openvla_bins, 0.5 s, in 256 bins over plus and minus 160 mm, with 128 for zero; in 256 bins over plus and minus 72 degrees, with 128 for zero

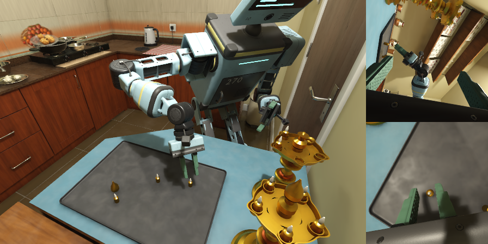R 27 174 639, 16 98 13, -95 19 -25, 28. L 367 -16 830, -56 28 -78, 24 -85 -47, 110. Base. Camera 578, -1 -83 -56

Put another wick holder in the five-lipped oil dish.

128 140 136 128 128 128 65 128 128 128 128 128 128 255 128 128 128
